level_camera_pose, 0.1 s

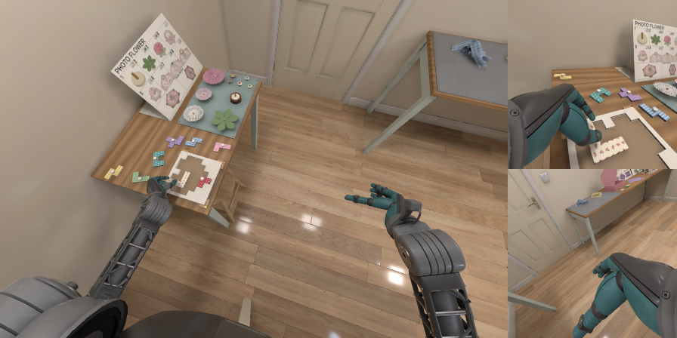R 323 529 146, -46 69 56, 89 30 35, 96, tips 15 -12 123, 21 106 124, 4 106 125, -13 107 122. L -355 737 260, 25 78 57, 93 -2 -38, 11, tips 15 -28 125, 15 -65 126, 6 -43 73, -10 -40 65. Base. Camera 1575, 0 92 39, 100 0 0
R581632287454569556589530535096t500500500i500500500m500500500r500500500 L411684315525578557593498462011t500500500i500500500m500500500r500500500 B500500500

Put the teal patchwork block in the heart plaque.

L404683319519578559596499471011i500501500m500499501r500500501
